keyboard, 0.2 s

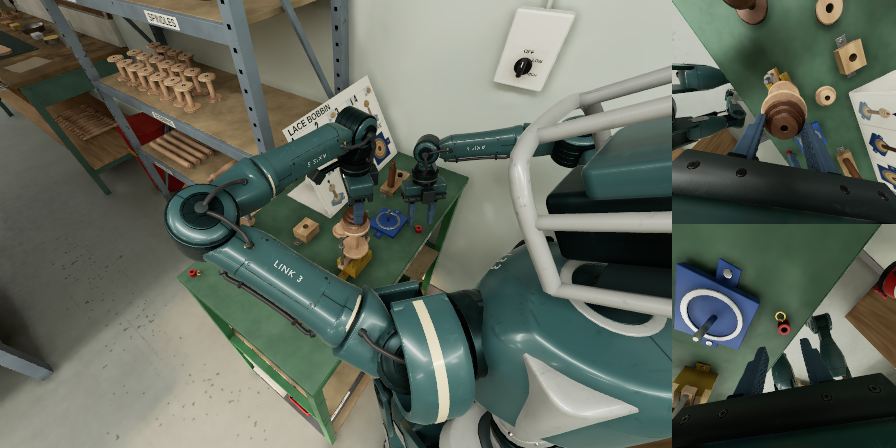R 214 653 594, 3 97 -25, 100 0 10, 42. L 23 499 490, 0 100 1, -19 -1 98, 47. Base. Camera 711, -3 74 67, 100 4 0

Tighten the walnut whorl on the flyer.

L> x40
